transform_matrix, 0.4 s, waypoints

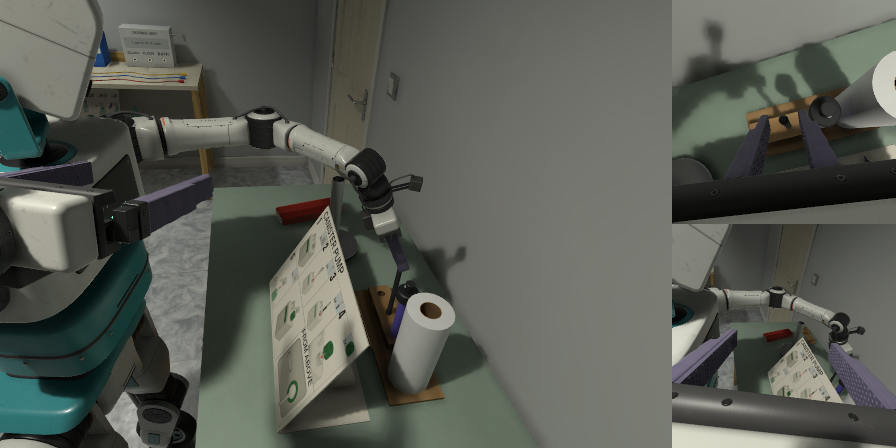R 284 -136 572, 17 94 -30, 99 -16 6, 128. L 675 180 220, 44 3 -90, 7 -100 0, 40. Base. Camera 474 -481 784, 5 81 -58, 100 0 9
right matrix: -0.008 0.985 0.170 0.284 0.303 -0.159 0.940 -0.136 0.953 0.059 -0.297 0.572; gripper: 0.128
left matrix: 0.894 0.068 0.444 0.675 0.060 -0.998 0.032 0.180 0.445 -0.001 -0.896 0.220; gripper: 0.040
base: 0.000 0.000 0.000

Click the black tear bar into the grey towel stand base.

left matrix: 0.892 0.068 0.447 0.690 0.060 -0.998 0.032 0.181 0.448 -0.001 -0.894 0.179
base: -0.001 0.000 0.000
